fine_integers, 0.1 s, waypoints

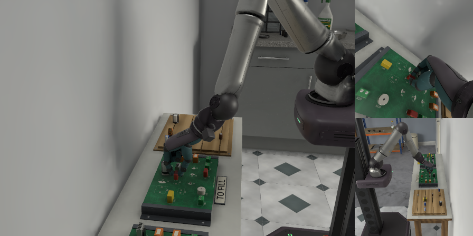R 498 249 45, 4 -1 -100, 100 1 4, 0, tips 15 37 124, 16 58 125, 7 45 63, -10 42 56, -22 42 51. Base. Camera 347 1111 586, 15 -91 -39, -99 -17 -1
49795,24857,4544,21857,22041,349,0,1492,3685,12398,1595,5840,12506,680,4521,6304,-1041,4203,5600,-2199,4151,5082,0,0,0

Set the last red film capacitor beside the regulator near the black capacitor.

49837,24780,4480,21862,22033,360,0,1628,5134,11905,1830,4415,11992,677,4524,6298,-967,4190,5582,-2156,4153,5066,4,-31,0
